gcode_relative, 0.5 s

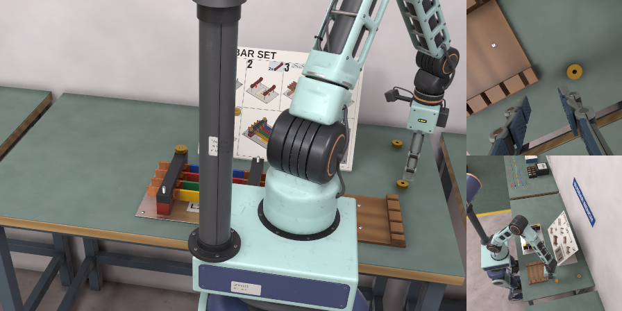R 392 -256 105, -1 0 -100, 98 -21 0, 44. Base. Camera -785 10 860, 83 12 -55, 16 -99 3

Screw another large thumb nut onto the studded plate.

G91 G1 X53.9 Y-4.7 Z-37.8 A-0.2 B0.0 C39.0 S44.3
